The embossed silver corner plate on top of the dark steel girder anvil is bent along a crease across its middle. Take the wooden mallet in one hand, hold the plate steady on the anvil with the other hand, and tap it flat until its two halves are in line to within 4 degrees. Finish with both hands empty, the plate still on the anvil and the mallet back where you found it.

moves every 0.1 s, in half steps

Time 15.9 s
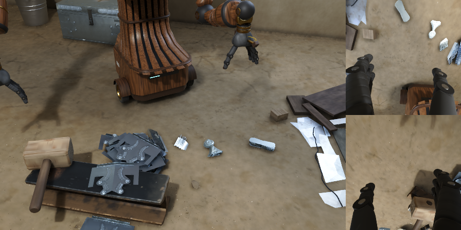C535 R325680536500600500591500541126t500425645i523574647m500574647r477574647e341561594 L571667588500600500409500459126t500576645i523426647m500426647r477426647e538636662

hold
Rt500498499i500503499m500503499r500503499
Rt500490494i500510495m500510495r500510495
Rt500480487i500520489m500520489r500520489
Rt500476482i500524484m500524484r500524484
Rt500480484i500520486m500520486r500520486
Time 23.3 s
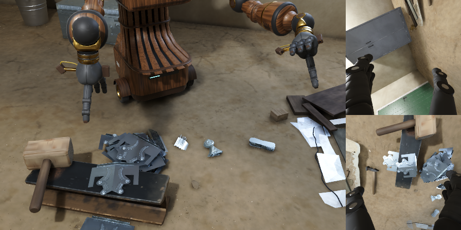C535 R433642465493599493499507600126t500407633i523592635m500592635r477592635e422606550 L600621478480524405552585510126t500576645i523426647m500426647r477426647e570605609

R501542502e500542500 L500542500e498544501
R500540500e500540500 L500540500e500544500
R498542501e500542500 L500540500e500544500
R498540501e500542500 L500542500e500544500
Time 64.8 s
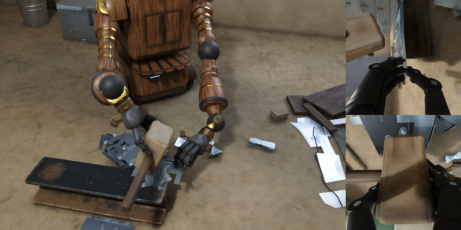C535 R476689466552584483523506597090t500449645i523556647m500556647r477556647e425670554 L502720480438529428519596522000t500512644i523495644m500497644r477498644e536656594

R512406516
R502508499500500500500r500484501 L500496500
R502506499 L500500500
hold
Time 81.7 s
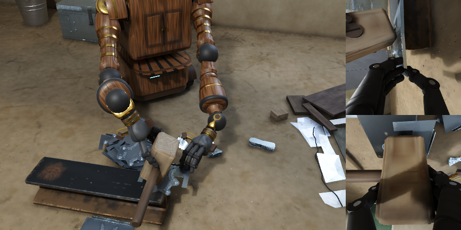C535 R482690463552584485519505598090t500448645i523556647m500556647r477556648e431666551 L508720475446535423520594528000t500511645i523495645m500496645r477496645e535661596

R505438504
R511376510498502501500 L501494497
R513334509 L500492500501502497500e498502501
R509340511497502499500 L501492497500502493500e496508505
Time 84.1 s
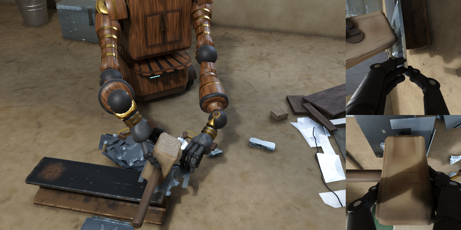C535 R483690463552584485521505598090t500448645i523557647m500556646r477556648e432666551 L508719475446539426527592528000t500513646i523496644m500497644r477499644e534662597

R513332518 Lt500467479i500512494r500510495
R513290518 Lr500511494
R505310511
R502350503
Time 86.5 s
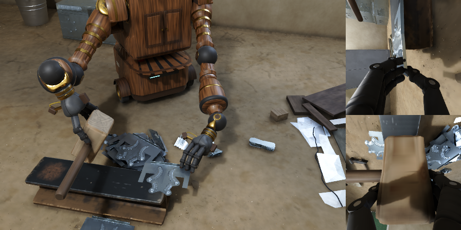C535 R423673474539591490510507599090t500448645i523556647m500556647r477556648e390660555 L508720475446534423519594528000t500512646i523496644m500497644r477498644e535664598

R403532537501492513500
R404530539500492514500
R405530541501490516500
R411530539502490515500
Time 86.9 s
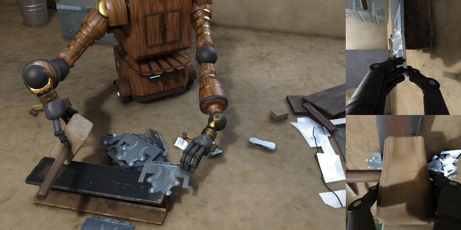C535 R402682482530595493502506600090t500448645i523556647m500556647r477556648e373659565 L508720475446534423519594528000t500512646i523496644m500497644r477498644e535664598

R417530538501492513500
R433530533500494512500
R451530524501494509500
R475532513500496507500
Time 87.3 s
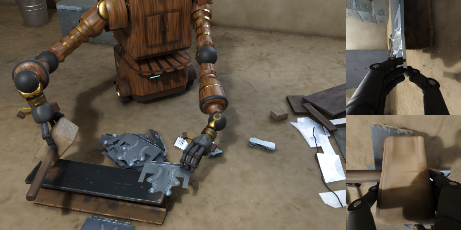C535 R387691489522597496496505600090t500448645i523556647m500556647r477556648e361655573 L508720475446534423519594528000t500512646i523496644m500497644r477498644e535664598

R496532505499500510500
R511532503499500517500
R515548502500500523500
R517562501501500528500
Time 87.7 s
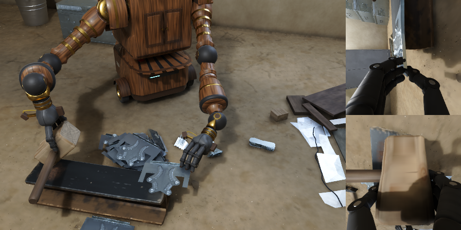C535 R389694489511599496495505600091t500448645i523556647m500556646r477556648e365660572 L508719476446533423519594527000t500511646i523496644m500497644r477498644e535664598

R518570503501500532500
R519546500497500530500
R508522497495500527500
R494518499496500519500
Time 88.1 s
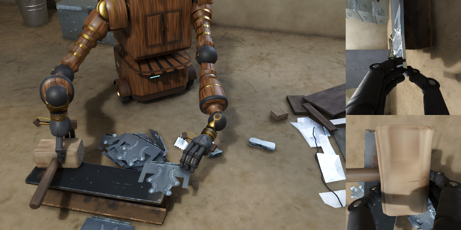C535 R391706490488599498495502600090t500448645i523556646m500556647r477555648e377671571 L508719475446533423519594528000t500511646i523496644m500497644r477498644e535664598

R481510500495500510500
R469512500498500504500
R465510501
R469510500
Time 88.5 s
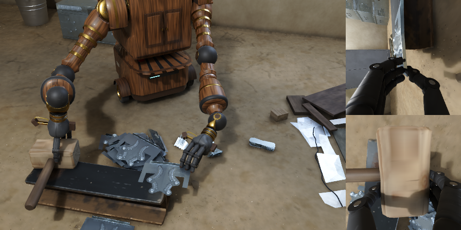C535 R387706490483599497495502600090t500448645i523556647m500556647r477555648e376671571 L508719475446533423519594527000t500511646i523496644m500497644r477498644e534664598

R477510500
R487510501
hold
hold
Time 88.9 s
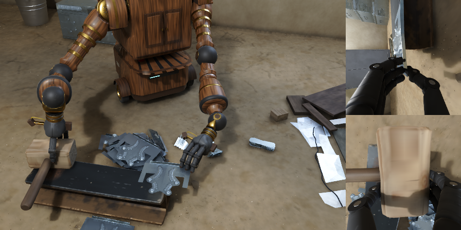C535 R384706490483599498495502600090t500448645i523556647m500556647r477555648e374670572 L508719475446533423519594527000t500511646i523496644m500497644r477498644e534664598

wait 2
R496514500t500520499i500488501m500489501r500491501 Lt500480490i500508497m500508496r500508496
Rt500503500i500498500m500498500r500499500 Lt500497499i500501500m500501500r500501500
Rt500499500i500501500m500501500r500501500 Lt500501500i500499500m500499500r500499500
Rt500498500i500502500m500503500r500503500 Lt500502500i500497500m500497500r500497500
Rt500498500i500502500m500504500r500504500 Lt500503499i500496500m500496500r500496500
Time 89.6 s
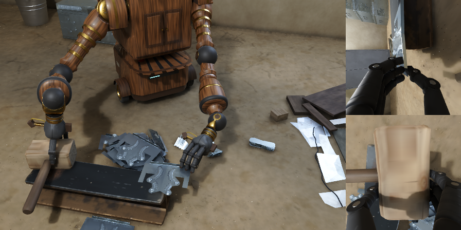C535 R384708490483599497495502600095t500445645i523559646m500557647r477556648e374670572 L508720475446534423519594528001t500514646i523494645m500495644r477497644e535664598

Rt500493500i500505500m500506500r500507500 Lt500505499i500493501m500493501r500491501
Rt500487500i500513500m500511500r500511500 Lt500513499i500485502m500485502r500484502
Rt500486500i500509501m500508500 Lt500510499m500486502r500484502
Rt500486499i500504500r500505499 Lt500507499i500490501m500489501
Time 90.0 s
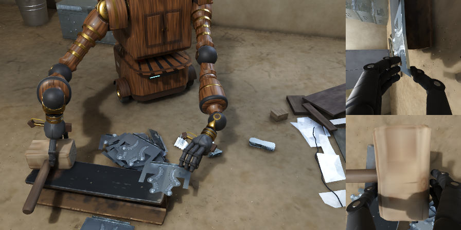C535 R383708490483599496494503600115t500435645i523570646m500567647r477567648e373670573 L508720475446534423519594528022t500523645i523482646m500483646r477484646e534664598

Rt500489498
Rt500495499i500498500 Li500498500m500497500r500497500
Rt500501500 Lt500499500
Rt500504501 Lt500499500i500499500
hold
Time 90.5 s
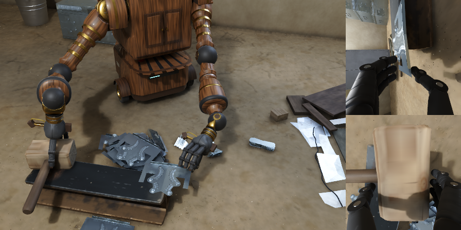C535 R383708490483599496495503600122t500429644i523568646m500568647r477568647e373670573 L508720475446534423519594528029t500525645i523477647m500477646r477477646e534664598

hold
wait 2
L500500500
hold
hold
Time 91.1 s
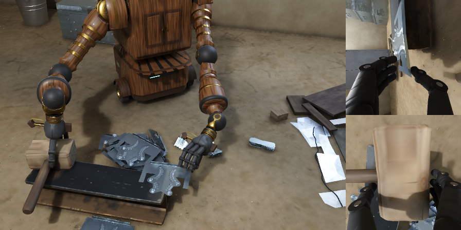C535 R383708490483599496494503600121t500430645i523568646m500568647r477568647e373670573 L508720475446534423519594528029t500524645i523477647m500477646r477477646e535663598

L498500504500504500500t500503500i500497500m500497500r500497500
L494500509500508500500t500511500i500489500m500489500r500489500
L492500517500512500500t500513500i500487500m500487500r500487500
L487500525500518500500
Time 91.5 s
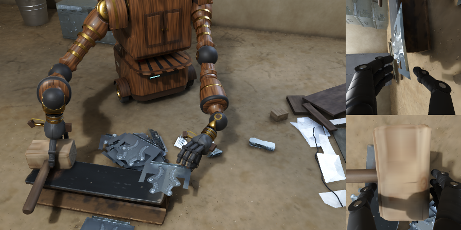C535 R383708490483599496494503600121t500430645i523568646m500568647r477568647e373670573 L506720478441534427521594526048t500533645i523468647m500468646r477468646e535664598

L485502533498524501500
L483498537498528501500
L482500542498530501500
L480498543498528501500
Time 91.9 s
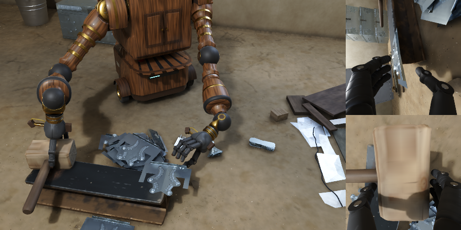C535 R383708490483599496494503600121t500430645i523568646m500568647r477568647e373670573 L502720486427533440526595520055t500537645i523464647m500464646r477464646e537665599

L482500539501526502500
L482500532501522502500
L488494522500516500500
L490498518500510500500
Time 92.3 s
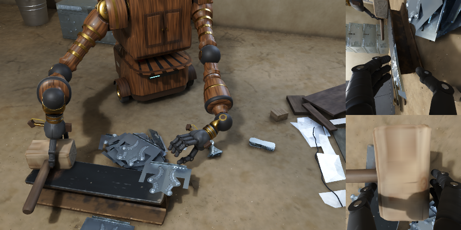C535 R383708490483599496494503600121t500430645i523568646m500568647r477568647e373670573 L499720493419533451528595517055t500537645i523464647m500464646r477464646e538663598

L495496508500506500500
L498500504
hold
hold
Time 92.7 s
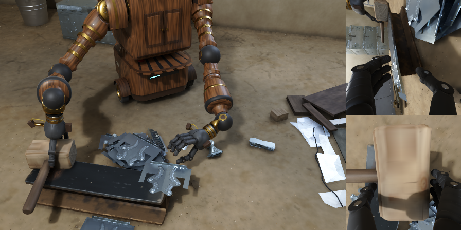C535 R383708490483599496494503600121t500430645i523568646m500568647r477568647e373670573 L498720494418533453528595516055t500537645i523464647m500464646r477464646e538663598

R500500500499500506500 L504498495500496500500t500496500i500504500m500504500r500504500
R502500499499502510500 L509500487500492500500t500488500i500512500m500512500r500512500
R503500501496504517500 L512502478500486500500t500492499i500504500m500504500r500504500
R504498500494504520500 L516498469500480500500t500498500i500502500m500502500r500502500
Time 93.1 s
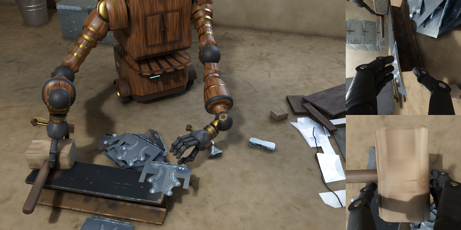C535 R384708490474596494496505600121t500430645i523568646m500568647r477568647e375672573 L500720490422533446527595518041t500530645i523471647m500471646r477471646e538663598

R506500501494506528500 L517500463500476500500t500495500i500505500m500504500r500505500
R507502500491508531500 L519498459499472498500i500505500r500505500
R507500500493508530500 L521498458501470497500i500505500
R506500501494506525500 L518500461502470499500t500494499i500503499r500503500
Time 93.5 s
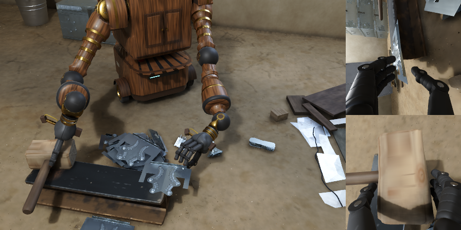C535 R385708490454588491500509600121t500430645i523568646m500568647r477568647e384679573 L505720481435534432523594524034t500526645i523475647m500475646r477475646e536666599

R504500500496504519500 L515496464500474500500t500484495i500509498m500508498r500508498
R503500501497502514500 L512498471500480500500t500497500i500502500m500502500r500502500
L509500480500486500500t500503501i500499500m500500501r500499500
L507498489500490500500i500496501m500497501r500497501e496500500
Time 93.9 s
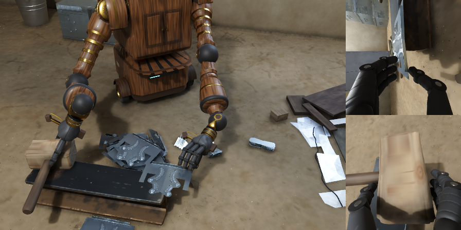C535 R385708490447584490500511599121t500430645i523568646m500568647r477568647e389682573 L508720476445534424520594527027t500522644i523478646m500477646r477478646e535661597

L504500495
hold
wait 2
Rt500504500i500495500m500496500r500496500 Lt500504500i500497500m500497500r500497500
Rt500505500m500495500r500495500
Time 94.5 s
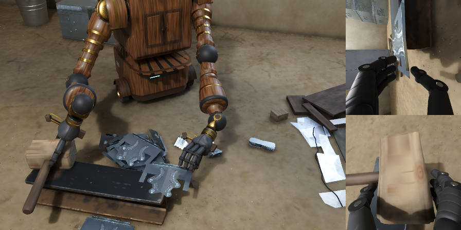C535 R385708490447584490500511599119t500430645i523567646m500567647r477567647e389682573 L508720475446534423519594528032t500526645i523476647m500476646r477476646e535662597

Rt500505500i500495500 Lr500497500
Rt500504500i500495500m500496500r500496500
Ri500495500m500496500r500496500
Rt500502500i500495500m500496500r500496500
Rt500503500i500495500m500496500r500496500
Rt500504500i500495500m500496500r500496500
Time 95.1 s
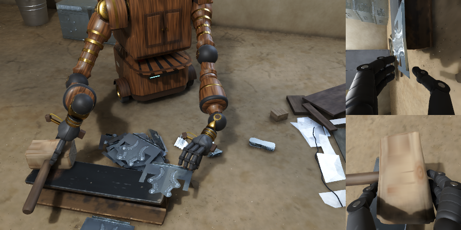C535 R385708490447584490500511599105t500437645i523558646m500559647r477559647e389682573 L508720475446534423519594528038t500529645i523473647m500473647r477473647e535662597

Rt500504500i500495500m500496500r500495500
Rt500504500i500499500m500495500r500501500
Rt500503500m500495500r500501500
Rt500503500m500495500
Rt500504501i500496501m500497501r500497501
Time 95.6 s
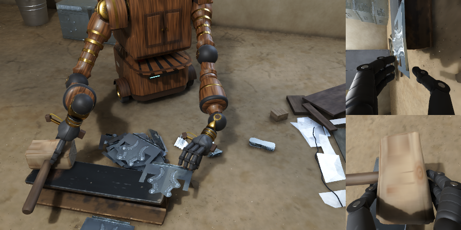C535 R385708490447584490500511599096t500442645i523556646m500555647r477558647e389682573 L508720475446534423519594528038t500529645i523473647m500473647r477473647e535662597

Rt500518501i500488501m500490501r500489501
Rt500531499i500481501m500483501r500482501
Rt500535497i500478500m500479500r500480501
Rt500534497i500477500m500478500r500480501
Rr500479500 L501498494500498500500
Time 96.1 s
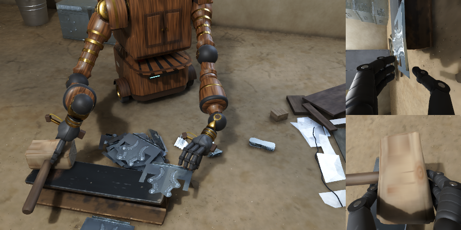C535 R385708490447584491500511599091t500446645i523555647m500555647r477557647e389682573 L508720475446534423519594528038t500529645i523473647m500473647r477473647e535662597

L502498492501494497500e501482490
L505498492501492497500e503480489
L505496492500494500500
hold
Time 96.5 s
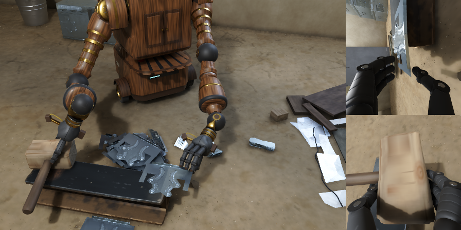C535 R385708490447584491500511599091t500446645i523555647m500555647r477557647e389682573 L509720474450534421519594529038t500529645i523473647m500473647r477473647e535660596

L499498498500498500500
hold
hold
hold
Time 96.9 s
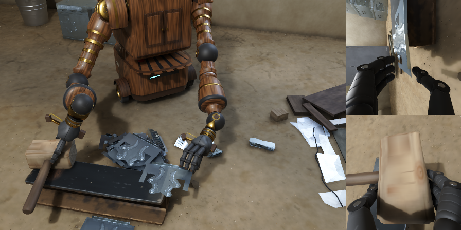C535 R385708490447584491500511599091t500446645i523555647m500555647r477557647e389682573 L509720473450534420519594529038t500529645i523473647m500473647r477473647e535660596

hold
R500496500500500496500 Lt500496500i500504500m500504500r500504500
R497490499498500489500 Lt500495500i500505500m500505500r500505500
R494482499498500482500
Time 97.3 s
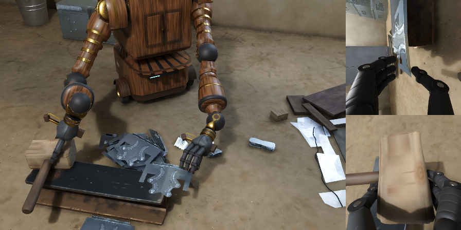C535 R385708490451587491500511599091t500446645i523555647m500555647r477557647e387681573 L509720473450534420519594529032t500526645i523477647m500476647r477476646e535660596

R494474499498500475500 L500498500t500495500i500505500m500505500r500505500
R494468499499500468500 Lt500496500i500505500m500505500r500505500
R493464500498500463500 Lt500496500i500505500m500505500r500505500
R491460501499500461500 Lt500496500i500505500m500505500r500505500
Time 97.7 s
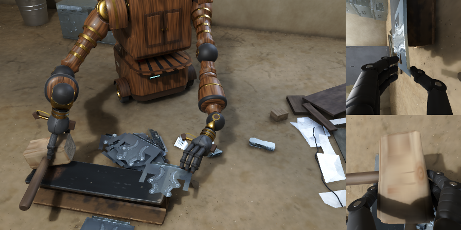C535 R383702490473596491503511599091t500446645i523555647m500554647r477557647e375672573 L509720473450535420519594529022t500522645i523482647m500482647r477482647e535660596

R491462501501500460500 Lt500496500i500505500m500505500r500505500
R490466499499500461500 Lt500495500i500505500m500505500r500505500
R490470499499500461500 Li500505500m500505500r500505500
R490472499499500461500 Lt500495500i500505500m500505500r500505500
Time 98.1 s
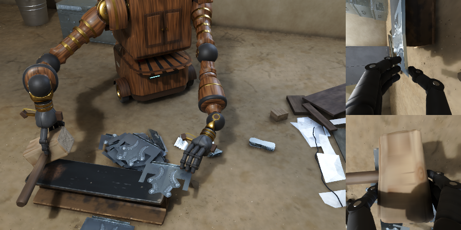C535 R382697490501600491506509599091t500446645i523555647m500554647r477556647e361659576 L509720473450534420519594529013t500517645i523487647m500487647r477487647e535660596

R490474499499500461500 Lt500495500i500505500m500505500r500505500
R488478500499500461500 Lt500495500i500505500m500505500r500505500
R488480500499500461500 Lt500495500i500505500m500505500r500505500
R487478499499500461500 Lt500495500i500505500m500505500r500505500
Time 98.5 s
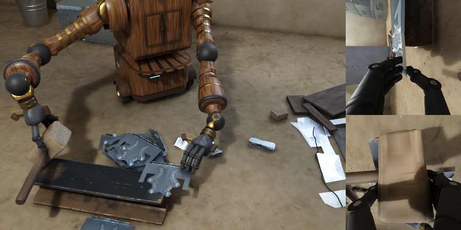C535 R380693490530595492508506599091t500446645i523555647m500554647r477556647e353648579 L509720473450534420519594529003t500513645i523492647m500492647r477493647e535660596

R487474499498500463500 Lt500495498i500503499m500502499r500502499
R492464498498502466500 Lt500483491i500509495m500508496r500507496
R501454497497502473500 Lt500473483i500514492m500513492r500512493
R520450494497502480500 Lt500472482i500516491m500515492r500513493
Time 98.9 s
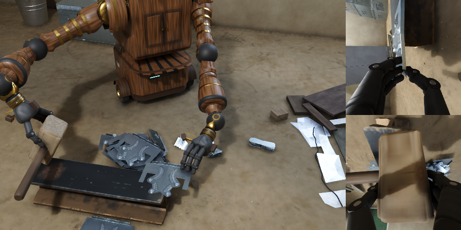C535 R380686489551586491510504599091t500446645i523555647m500554647r477556647e350642580 L509719473450534420518594529000t500510644i523493646m500494646r477496645e535660596

R543452490499502487500 Lt500472483i500517492m500516493
R569458485 Lm500515493
R589464480499502498500 Lr500513494
R599468478500504500500 Li500518492
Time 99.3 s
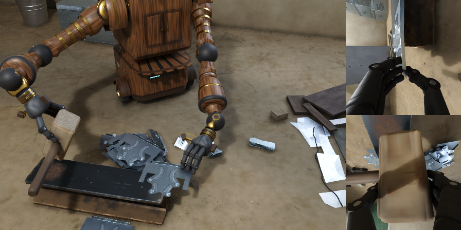C535 R396679486554584491512503599091t500446645i523555647m500554647r477556647e356648576 L509720473450534420518594529000t500510644i523493646m500494646r477496645e535660596

R602470478497506499500
R604472477497506499500
R604472477
R604472477497504499500
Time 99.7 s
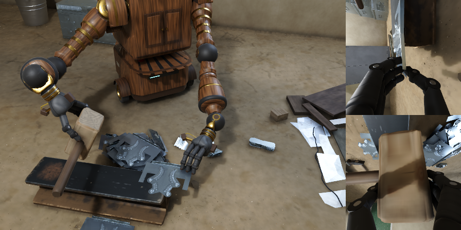C535 R419674481554584489516503599091t500446645i523555647m500554647r477556647e371659566 L509720473450534420518594529000t500510644i523493646m500494646r477496645e535660596

R602472478497504499500
R604472477497504499500
R604472477499504498500
R603472480499504498500
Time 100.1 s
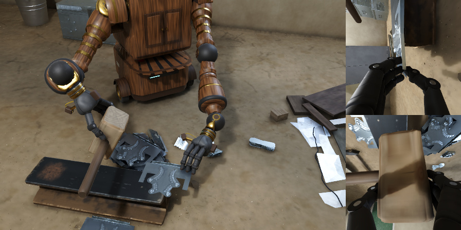C535 R442670476554583487519502598091t500446645i523555647m500554647r477556647e391664556 L509720473450534420518594529000t500510644i523493646m500494646r477496645e535660596

R603472480497504499500
R604472477497504499500
R604470477498504501500
R603470480498506501500
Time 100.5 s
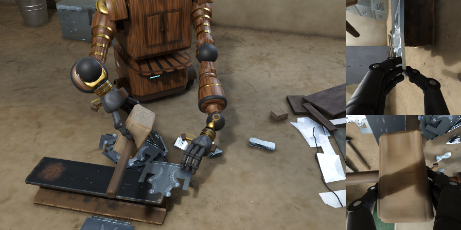C535 R465666471553583486522502597091t500446645i523555647m500554647r477556647e414664550 L509720473450534420518594529000t500510644i523493646m500494646r477496645e535660596

R600472480497506499500
R590474481
R576476485497502499500
R555480489
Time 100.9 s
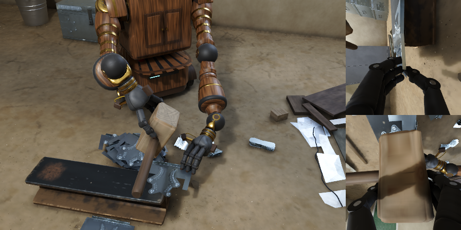C535 R484662467553583484525502597091t500446645i523555647m500554647r477556647e432659547 L509720473450534420518594529000t500510644i523493646m500494646r477496645e535660596

R533484493497502499500
R515488498
hold
hold
hold
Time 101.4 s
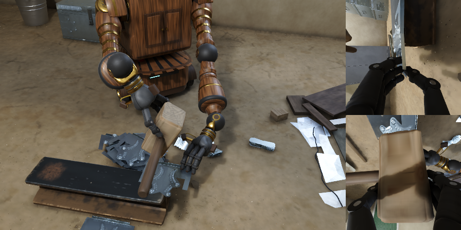C535 R487661466553583484526503597091t500446645i523555647m500554647r477556647e435657547 L509720473450534420518594529000t500510644i523493646m500494646r477496645e535660596

R509422499495512492500 L501492497500504493500e501498497
R518376498493522485500 L502486496500508488500e500500500
R514458500493516488500 L502478496500508488500
R500608500 L502484496500508488500t500473484i500519490e500498500
